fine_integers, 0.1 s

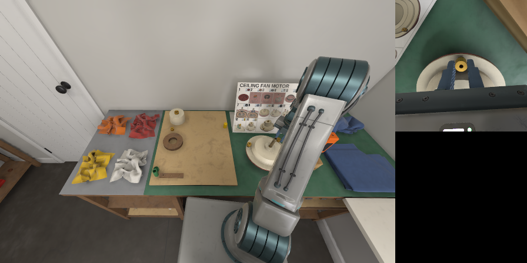R 520 -233 90, 0 0 -100, -63 -77 0, 20. Base. Camera 0 158 717, 64 7 -77, 10 -99 0
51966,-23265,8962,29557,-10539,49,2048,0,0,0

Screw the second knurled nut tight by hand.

51974,-23156,8955,26275,-17144,34,0,-4,0,-2
